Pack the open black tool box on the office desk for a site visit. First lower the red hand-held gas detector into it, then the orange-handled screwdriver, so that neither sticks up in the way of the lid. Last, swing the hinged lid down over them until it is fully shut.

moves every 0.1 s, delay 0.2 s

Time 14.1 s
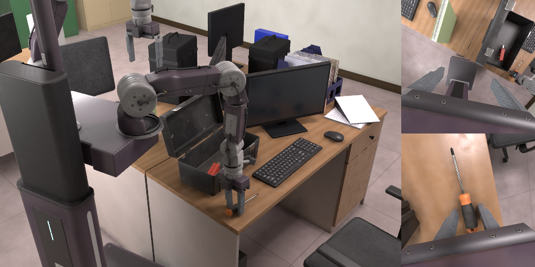C532 R533768544507599492568490428047e523637548 L451649607500600500588500453110e394572579

R499499500500500500461
hold
hold
hold
R500493500
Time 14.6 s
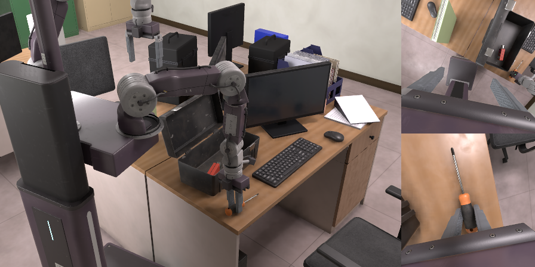C532 R532768544507599492568490428028e523637548 L451649607500600500588500453110e394572579

R500485502
R499472507502498500500
R498461512504496501500
R498455521506493502500
R498455529507489503500
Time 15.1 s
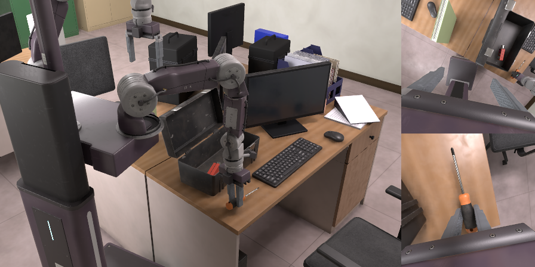C532 R533760547507600494570491429028e522631548 L451649607500600500588500453110e394572579

R498459537507486502500
R499464542506483502500
R500470545504482501500
R501475546503481500500
R501480548502481499500
